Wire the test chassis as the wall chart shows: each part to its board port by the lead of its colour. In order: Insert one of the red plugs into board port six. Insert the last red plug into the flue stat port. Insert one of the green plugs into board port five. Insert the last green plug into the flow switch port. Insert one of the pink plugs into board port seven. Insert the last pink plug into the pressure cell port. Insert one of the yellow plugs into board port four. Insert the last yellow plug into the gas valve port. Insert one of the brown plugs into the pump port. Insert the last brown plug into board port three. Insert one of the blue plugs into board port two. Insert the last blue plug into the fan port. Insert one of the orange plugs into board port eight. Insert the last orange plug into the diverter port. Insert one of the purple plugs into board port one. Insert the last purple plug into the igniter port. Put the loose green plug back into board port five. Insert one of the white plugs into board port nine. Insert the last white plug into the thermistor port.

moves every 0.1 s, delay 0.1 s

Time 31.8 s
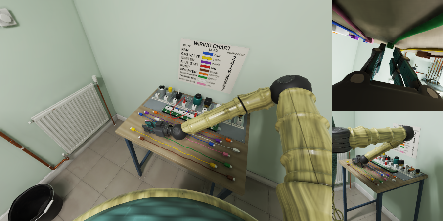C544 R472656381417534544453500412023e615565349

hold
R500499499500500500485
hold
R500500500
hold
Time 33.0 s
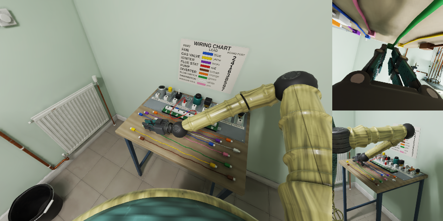C544 R472646381417535544453500412015e616553347

R516469508494500490500
R519472509493499487500
R522477510492499485500
R525480511491500484500
R527481512491500483500
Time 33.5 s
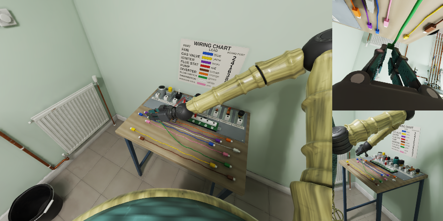C544 R481632385425553539454500411015e611523340

R529481514491500481500
R532480515490500479500
R536481516488500477500
R540483517487500475500e430446473
R543486519486500473500e427460479
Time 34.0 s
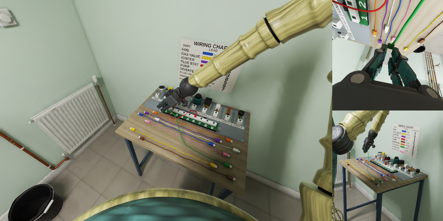C544 R500621393452584524454499411015e582481323

R543490519486500472500e427476488
R543494519486500472500e430490497
R544498519486500472500e434503506
R543501519486500473500e439513513
R542503518486500473500e444522518
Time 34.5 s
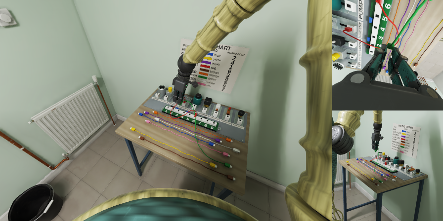C544 R524617403498600500454499411015e550477322

R534512515489499477500
R526523511492499482500
R516531506495499489500
R506534503
R501530500e495518513
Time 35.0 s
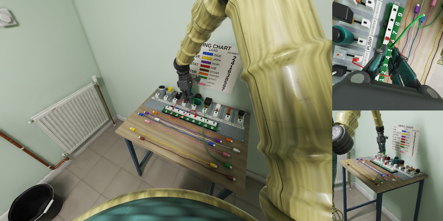C544 R538627409528594483454498411015e534492332

R500523499e499513509
R500513499e499507505
R500504500e499503502
hold
hold
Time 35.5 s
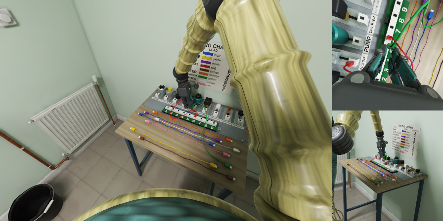C544 R538635409529594484454499411015e534495335

hold
R498507501
R497514503
R496519504500500499500
R496520505
R498516503e499512508
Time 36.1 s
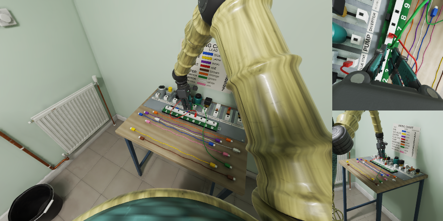C544 R537641410530594484454499411015e531501338

R499512500e502508506
R500509500
R500508500
R499507500
R499506499
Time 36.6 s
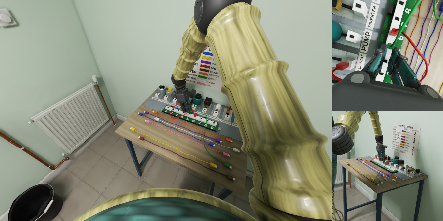C544 R537647411530594484454499411015e531505341

hold
hold
hold
R501499500
R500495500
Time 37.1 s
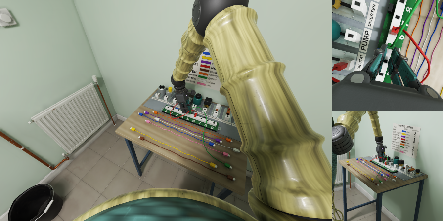C544 R537648411530594484454499411015e531505341

R500493500
hold
R499499499
R499502500
R500503500
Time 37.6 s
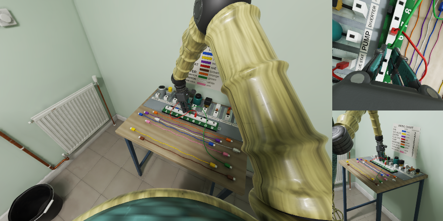C544 R537647411530594484454499411015e531504340

R500503499
R500503499
R500505500
hold
hold
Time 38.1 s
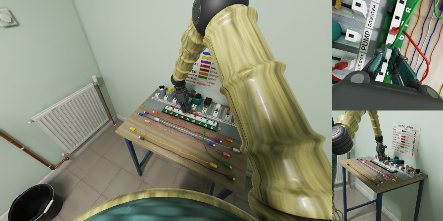C544 R537648411530594484454500411015e530505341

hold
R500504499
R500507499
R500509499500500501500
R500511499501500502500
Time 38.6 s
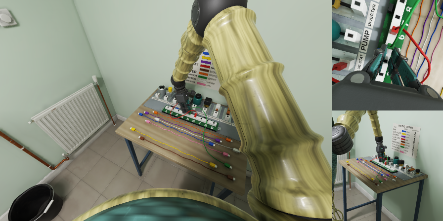C544 R537649411531594484454500411015e530506342

R500511499
hold
R500506500
R500503500
R500501499
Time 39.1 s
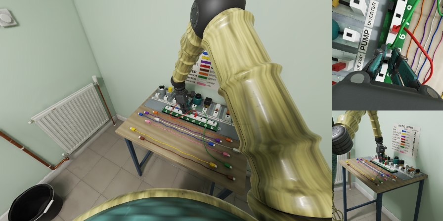C544 R537650411530594484454500411015e530506342

R500498499
hold
R500498500
hold
hold
R500498500500500500511
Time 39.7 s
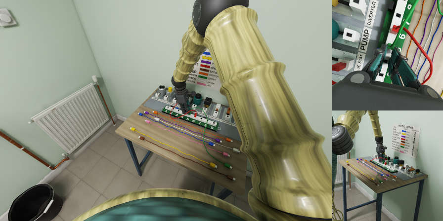C544 R537650411529595485454499411015e531505341

hold
hold
hold
R498496500
R496489501e502495497
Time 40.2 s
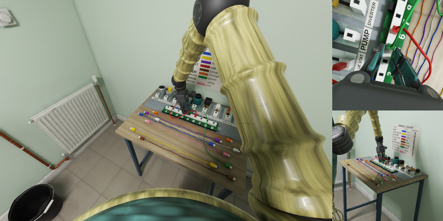C544 R537649411528595485454499411026e531505341

R493478503e502490494
R491469505e499486491
R489462505499500500503e499482489
R489459504499498500500e502480487
R494463498499492503503
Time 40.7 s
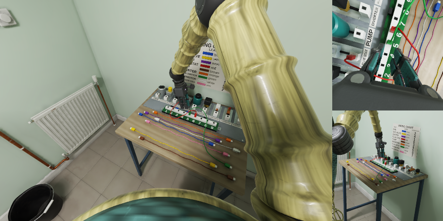C544 R533636413529595485454499411029e531499337

R501471487498483507500
R509478477498476509505
R514488472497473510500
R516493470497472511506e557477485
R516495470497472511500e563482485
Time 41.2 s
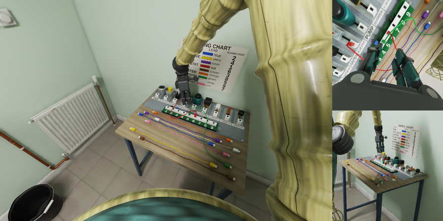C544 R535622403520598491493492401040e552481326

R517495469496471511503
R516496468496471511500
R516496468495472511503
R516497469494472510500e564505487
R516499469494472509500e562510489
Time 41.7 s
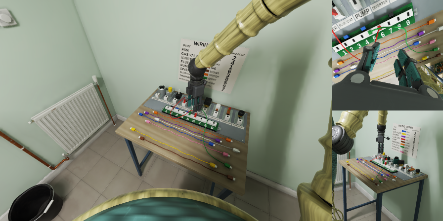C544 R544619386504600491548490413049e586477317

R517501469493472508503e557513490
R517502468491471507506e551516492
R516503467490471506500e544518493
R516505468490472505500e536517495
R517506468489472504500e528517499
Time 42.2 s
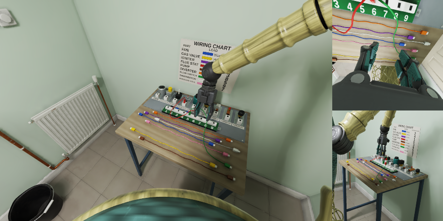C544 R552620370499598479585490448055e609483313

R517507468488472503505e521515502
R517509468488472501500e514514504
R517510469488472500500e507512506
R516511469487472499500e501511509
R516511469487472498500e496509511
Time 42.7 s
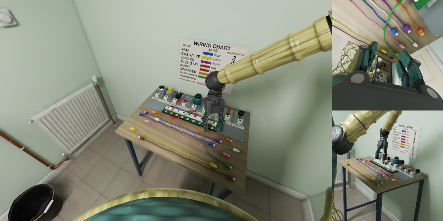C544 R563625351512591460599490507061e620492314

R517512469487472497500e493507512
R517512469488472497503e491507513
R517512470488472497500e490506513
R516514472488474497500
R514518475488477497500
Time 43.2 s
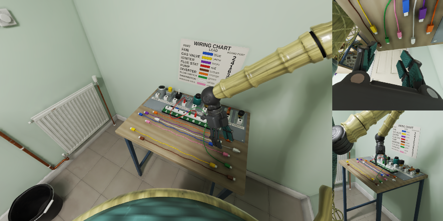C544 R571631336536581455584493554064e618496319

R511522480489482496500
R507528486491488494500e477522530
R504527492493493494500e480525529
R501521497496497496500
R500513499498500498500
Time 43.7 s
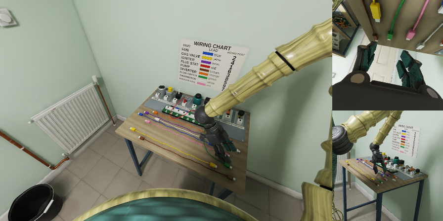C544 R577645326557568454563500578064e606506333

hold
R500501500
hold
hold
hold
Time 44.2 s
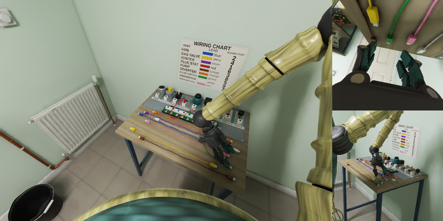C544 R577647327557567453563500577064e605508335

R499499500
R499499501
hold
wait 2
R501502498498499497488
R503504495496497494473
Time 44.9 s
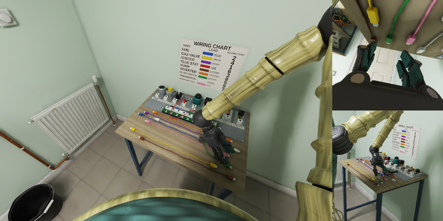C544 R577647327559566452563500578062e604508336

R503507494494497492500
R504508493493497490483
R505509494493497491500
R504509495494497493495e483518515
R502509496496498495500e490516511
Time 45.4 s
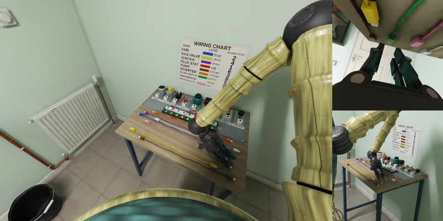C544 R579651324569551449559500581025e593514343

R502510497
R501510498
R501508499
hold
R500501500
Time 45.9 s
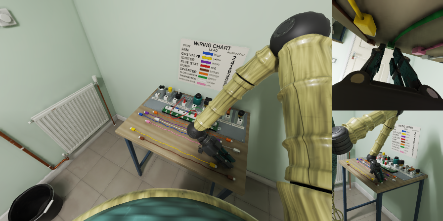C544 R580656322572547449558500582023e590521347

R500500500500500500484
hold
hold
hold
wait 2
R499491500
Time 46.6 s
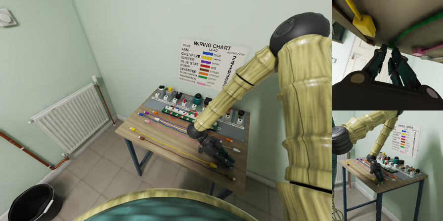C544 R580656323572547449558500582015e590521347

R499481500
R500469502501500501500e509473484
R501461506502500502500e516465477
R504459517505499507500e527460467
R505463529507499512500e537462460
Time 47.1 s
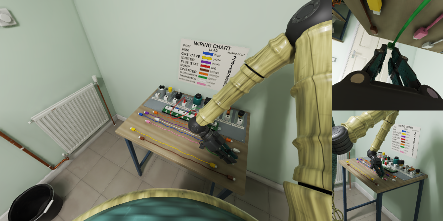C544 R581642325570551451557500582015e597505336

R507468538510499516500e546469456
R508472544512498518500e550477455
R508476546513498519500e551487456
R508478547514498519500e551496457
R508481547514498520500e550504461
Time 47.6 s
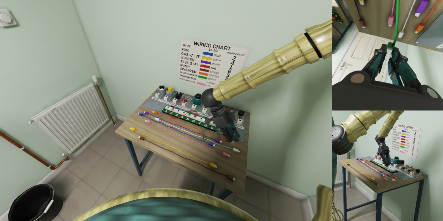C544 R584627345552577464555501583015e619495317

R508484549514498521500e549512465
R508488551514498522500e547520469
R508492550514498522500e544527474
R508495551514498522500e541532478
R508498551514498522500e538537483
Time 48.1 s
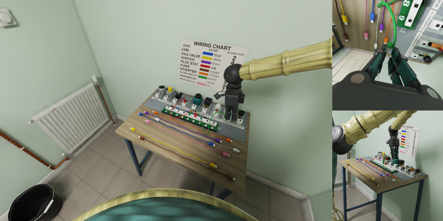C544 R589618374514599490551502586015e649506298

R507501551514498523500e534541487
R507503551514498523500e530543490
R507505550514498523500e526545494
R507508547513499521500e521544498
R506517538511499517500
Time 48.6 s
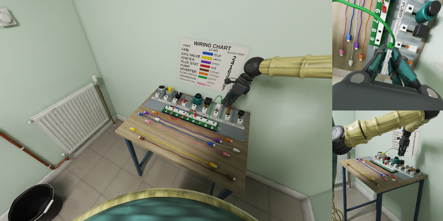C544 R593619402472595513547502588015e663528295

R504528527509499512500
R501533514505500507500
R499534504502501503500
R498529500
R498522499
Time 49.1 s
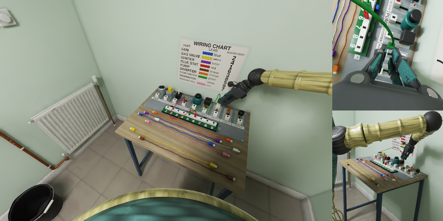C544 R595632412458588521546500589015e665539297

R498511500
R499503499
hold
hold
R500507498
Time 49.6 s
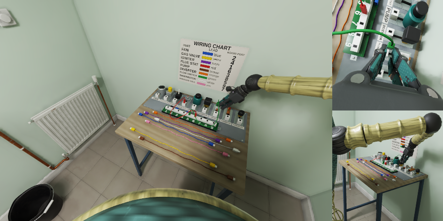C544 R595638412458588522546500589015e665541299

R502514497
R503519496
R503519496e503511500
R501516496
R500512498
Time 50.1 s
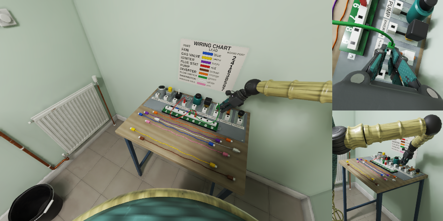C544 R596645410458588522546500589015e665544299

R499509499
R499508500
R499506500
R500506500
hold
